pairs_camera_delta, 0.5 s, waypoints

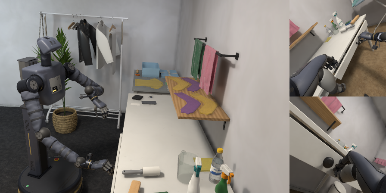R -208 488 1583, 73 68 9, 66 -66 -37, 0, tips 13 40 124, 21 48 125, 4 50 125, -13 51 122, -28 53 109. L -338 154 1862, 6 96 27, -82 -11 56, 60, tips 15 -9 125, 21 -84 126, 4 -84 125, -12 -85 121, -27 -87 109. Base. Camera 1042, 6 -93 -35

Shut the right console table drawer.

R: position x=+21 y=+2 z=+1 thumb thumb_x=+1 thumb_y=+4 thumb_z=-1 index index_x=+1 index_y=+2 index_z=+1 middle middle_x=+0 middle_y=+0 middle_z=+0 ring ring_x=+0 ring_y=+0 ring_z=+0 little little_x=+0 little_y=+0 little_z=+0 | L: position x=+0 y=+0 z=+0 grip=+1 thumb thumb_x=+0 thumb_y=+0 thumb_z=+0 index index_x=+0 index_y=+0 index_z=+0 middle middle_x=+0 middle_y=+0 middle_z=+0 ring ring_x=-1 ring_y=+0 ring_z=+0 | base forward=+0 left=+0 turn_left=+0.0
